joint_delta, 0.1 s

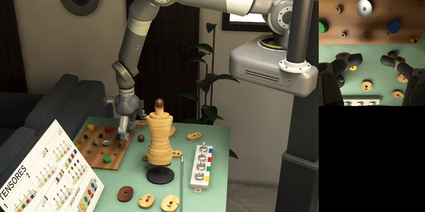R joints -40 72 -23 92 43 33 41, 561 208 70, -1 0 -100, 42 -91 -1, 36, tips 0 -31 158, 30 125 157, 0 28 160, -30 123 159. Torso joints 970. Base. Camera -520 1336 981, 56 -69 -45, -78 -63 -1

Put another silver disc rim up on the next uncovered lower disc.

R471540453421494566605499t500500500i500500500m500500500r500503497 B500500500
